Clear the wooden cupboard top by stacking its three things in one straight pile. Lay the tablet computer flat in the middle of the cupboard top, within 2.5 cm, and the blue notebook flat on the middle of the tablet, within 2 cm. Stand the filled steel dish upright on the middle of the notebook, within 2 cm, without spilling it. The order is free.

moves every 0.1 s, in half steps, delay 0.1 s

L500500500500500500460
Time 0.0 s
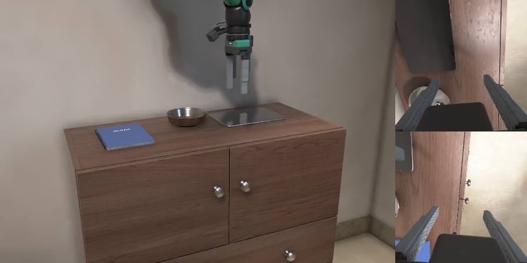C518 R527564535500600500539500408080e505459497 L533563577500600500538500408080e493459560

R514506493503500499500 L504506491501498498460
R535512486506502496500 L513514477505492494460
R567524469509504491500e513544449 L526526455510486489461e478544452
R595530452513508486500 L534534432515480483500
R613534433516508481500 L535538415515476478500
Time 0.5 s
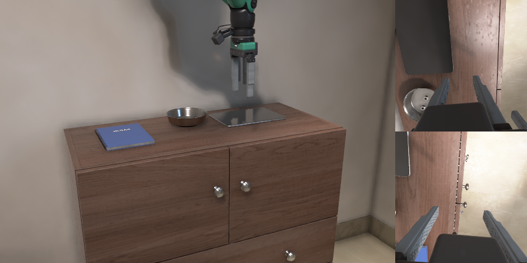C518 R535566532503600504537502407080e507464492 L536566572504600504544502410032e491464555

R622532418517510477500 L532534402513472473500
R622528404516510474500 L526528397511472467500
R616522393515510472500 L519520394505472465500
R608514382512510470500 L510512392502474463500
R598508374508512468500 L501504394497474463500
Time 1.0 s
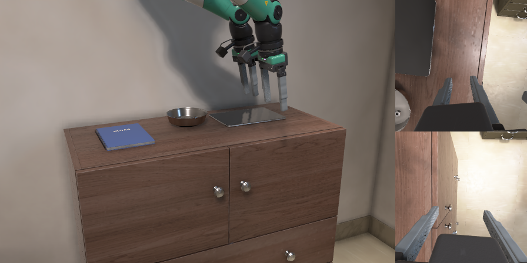C518 R557571514519597514532507405080e508476473 L541572553522597513559498419032e477478540

R589500365506512468500 L493496397493474464500
R577492357504512467500 L486488401488476464500
R563484355500512467500 L481482407487478465500
R551478358497512468500 L478478419486482469500
R537478378496510471500 L481478436488486474500
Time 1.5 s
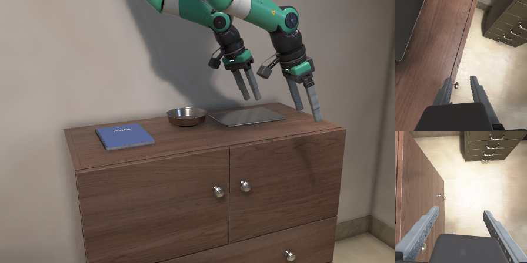C518 R572570488539591514526504403080e499485456 L539570534542590513568479430032e459486533

R524480405497508479500 L484482453489490482500
R513486438498506486500 L491488472492494488500
R507492466
hold
hold
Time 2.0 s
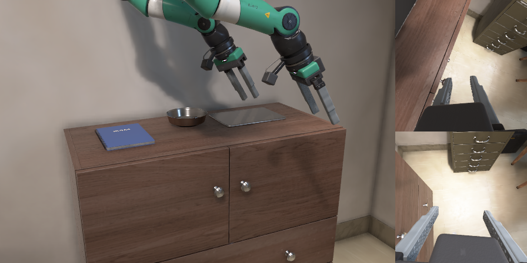C518 R575568475548587512522501402080e493488450 L537567528549587511569469435032e453488533

hold
L498500499
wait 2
L500500500 B500500502
B501499508
B501498517
B502497527
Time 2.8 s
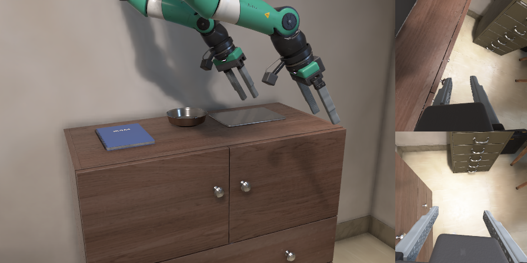C518 R575568477548587512523500403080e494488451 L536567529549587511570469436032e452488533

B503496536
R500500500 B504495544
B505494551
B505494558
B506493565
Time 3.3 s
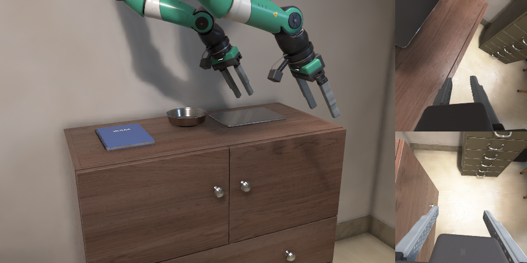C518 R579568493546587519538500407080e503488456 L532567539546587518579469447032e448488530

B506492571
B506492575
B507492579
B508491583
B508491586
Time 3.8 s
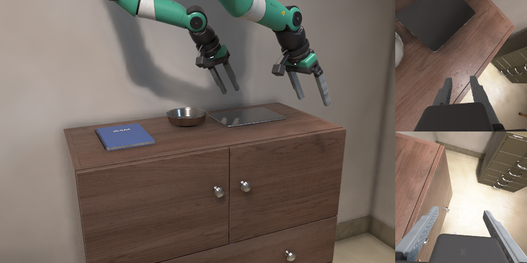C518 R578568523539587530561500420080e515488468 L521567555540587530590469469032e442488524

B507491587
B507491587
B508490586
B508491585
B507491582
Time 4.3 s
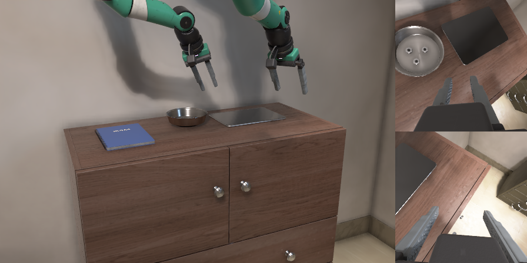C518 R568568557528587541582500443080e525488485 L504567570529587541595469499032e438488516

B507492579
B507492574
B506492570
B505493564
B505494557
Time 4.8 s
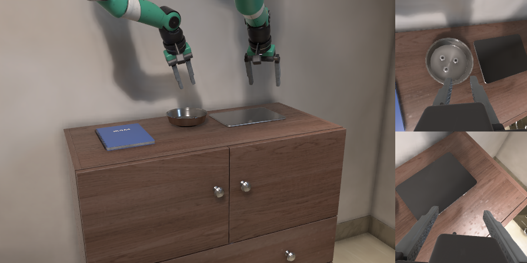C518 R551567582516587547594500467080e529488501 L486567578517587547592469524032e437488508

B505495549
B504495542
B502496534
B502497525
B501498516
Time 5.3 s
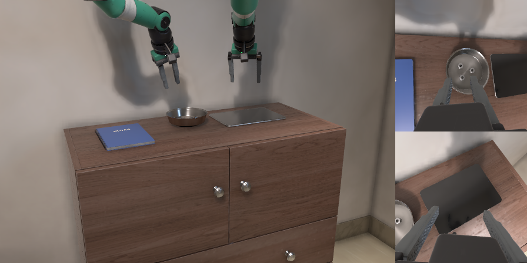C518 R538567595509587549598500482080e529488510 L475567580509587549587469538032e437488504

hold
hold
hold
hold
hold
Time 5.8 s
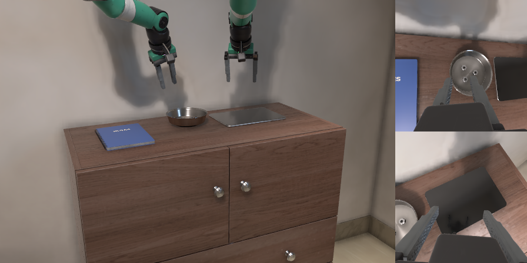C518 R537568596508587549599500484080e529488511 L473567580508587549586469540032e437488504

R500508500e500508500 L500508500e500508500
R500522500e500522500 L500522500e500522500
R500542500e499538502 L500542500e502538501
R500560500e500550504 L500560500e503550504
R500568500e499556506 L500568500e503556504
R500568500e500558504 L500568500e503558504
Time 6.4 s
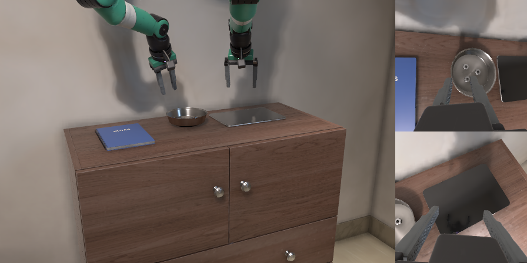C518 R537575596508587549599500484080e529494511 L473575580508587549586469540032e438495504

R500564500e501558503 L500562500e501558503
R500558500e500558500 L500558500e500558500
R500556500e500558500 L500556500e500558500
R500552500e499558497 L500554500e499558497
R500542500e500558491 L500542500e496558494
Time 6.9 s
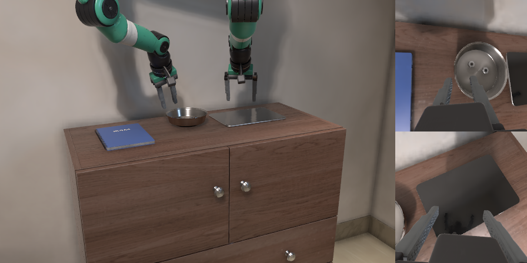C518 R537587596508587549599500484080e529505512 L473587580508587549586469540032e438506505

R500526500 L500526500
hold
hold
hold
L492516507500496500500
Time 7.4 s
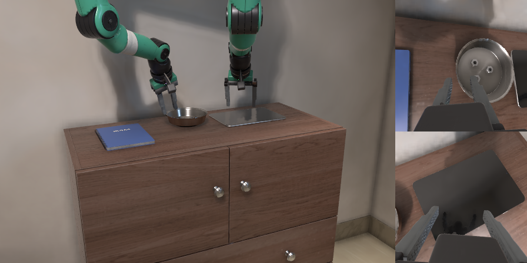C518 R537590596508587549599500484080e529510511 L473590580508587549586469540032e437511504

L488530516500494500500
L487544523500492500500
L494548528
L499546526
L501540522
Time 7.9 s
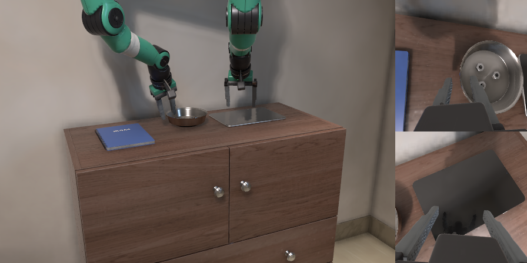C518 R537590596508587549599500484080e529510511 L472597584506587550585469543032e441509511

L502526514
L501514507
hold
L500502500500500500468
hold
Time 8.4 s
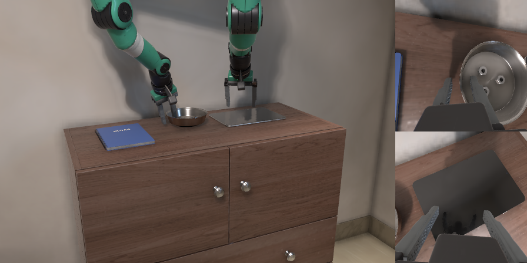C518 R537590596508587549599500484080e529510511 L472600586506587550585469543032e444506516

hold
hold
hold
hold
hold
hold
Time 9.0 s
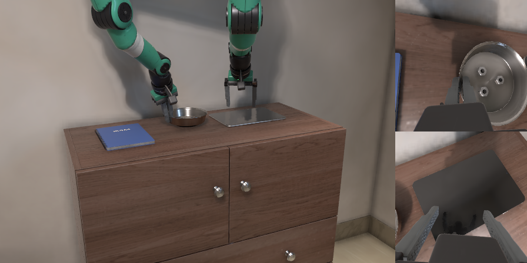C518 R537590596508587549599500484080e529510511 L472600586507586550585469543005e444506516

L496482498501500498500
L494464495503500495500
L481452484503498493500
L465452471506496492500
L439464447505490494500
L417478428504486497500
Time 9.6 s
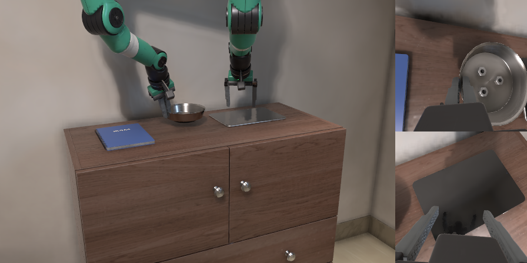C518 R537590596507587549599500484080e529510511 L469594583508586551583466544005e436511504

L398488415501484498500
L390494409501482498500
L387496406501482498500
L385498405503482499500
L386498403502482501500
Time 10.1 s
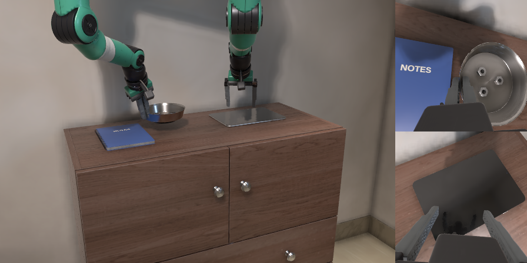C518 R537590596507587549599501484080e529510511 L449592567504585552578465552005e425512482

L387498406502482501500
L396498412502484501500
L407500421500484500500
L428508438502488501500
L448516456502490501500
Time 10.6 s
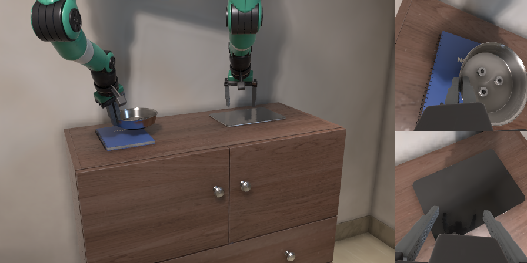C518 R537590596507587549599500484080e529510511 L429592550498585552572465560005e427508464

L468524474
L483528485
L492522494
hold
hold
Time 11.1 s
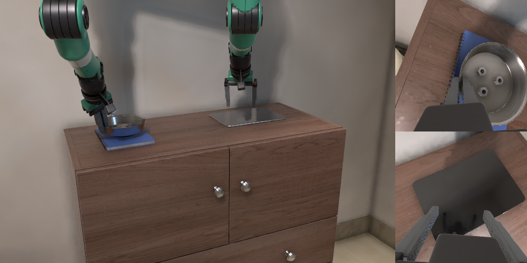C518 R537590596508587549599500484080e529510511 L423597545496585552570465562005e431508464

L500500500501500498500
hold
hold
hold
hold
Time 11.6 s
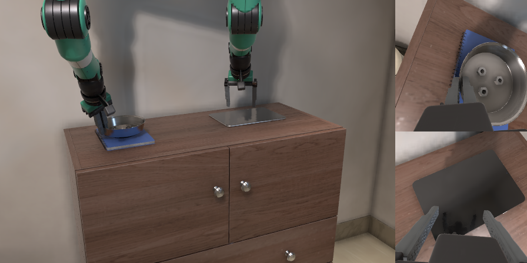C518 R537590596508587549599500484080e529510511 L423597545496585552570465562005e431508464

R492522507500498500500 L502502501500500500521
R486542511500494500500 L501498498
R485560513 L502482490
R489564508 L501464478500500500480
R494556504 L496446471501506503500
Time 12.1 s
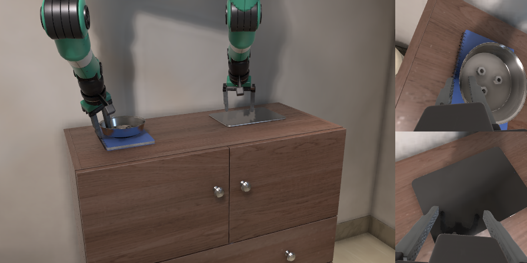C518 R535598598506587549599500487080e529508518 L424595544496585552570465562026e431507462

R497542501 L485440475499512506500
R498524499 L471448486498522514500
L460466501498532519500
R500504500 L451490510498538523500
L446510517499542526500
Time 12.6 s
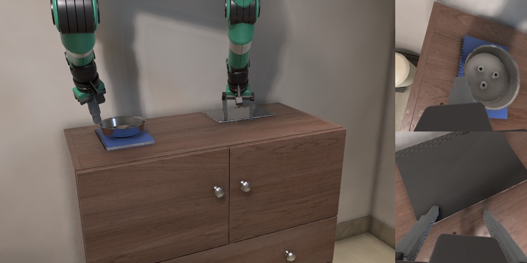C518 R534603598506587550599500487080e529505525 L419587542497585552580471552000e441505460

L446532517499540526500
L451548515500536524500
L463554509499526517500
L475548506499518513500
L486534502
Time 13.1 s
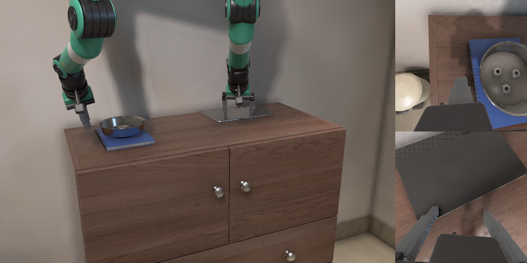C518 R534603598506587550599501487080e529505525 L410594544496585552593483533000e443509471

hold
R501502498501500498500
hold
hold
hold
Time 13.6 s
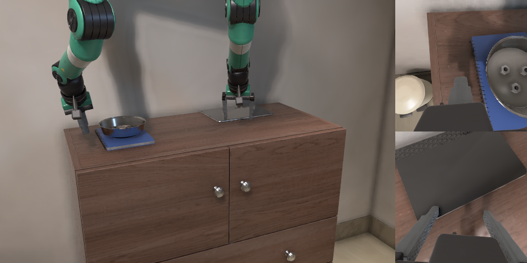C518 R534603598506586550599501487080e529505525 L409597545496585552594485532000e442509473

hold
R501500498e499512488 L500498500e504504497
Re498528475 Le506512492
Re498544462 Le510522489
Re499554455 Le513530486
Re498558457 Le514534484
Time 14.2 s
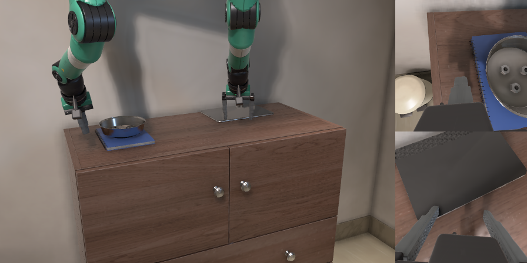C518 R534603598506586550599501487080e529510520 L409597545496585552594485532000e443512471

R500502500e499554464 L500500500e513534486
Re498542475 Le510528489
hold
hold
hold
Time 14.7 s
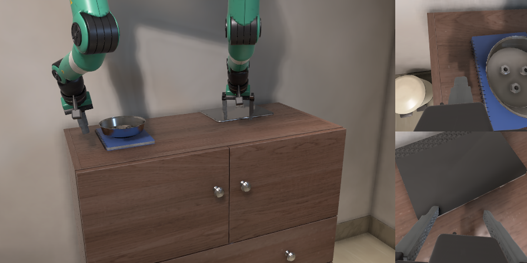C518 R534603598506587550599501487080e529518515 L409597545496585552594485532000e445516469

hold
hold
R500482504500498500500
R495464511501494498500
R484460530504482500500
R473470549507470499500
